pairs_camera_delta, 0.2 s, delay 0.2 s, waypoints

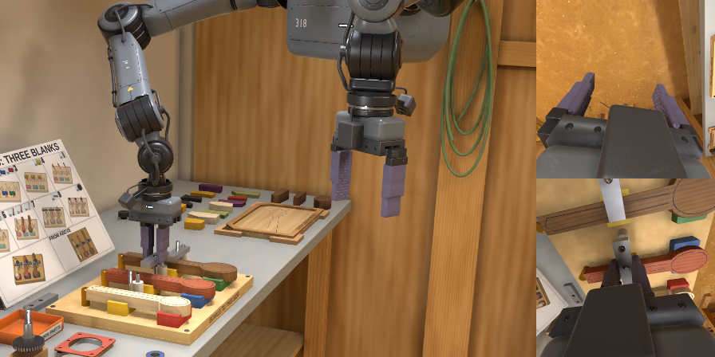R -231 157 1577, -4 98 21, 94 10 -31, 21. L 138 30 1106, -4 98 21, -59 -20 78, 94. Base. Camera 1456, 4 -98 -22

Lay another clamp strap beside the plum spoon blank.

R: position x=+0 y=+18 z=+3 rotation rx=+0.1 ry=-0.2 rz=+0.0 grip=-21 | base forward=+0 left=+0 turn_left=+0.0
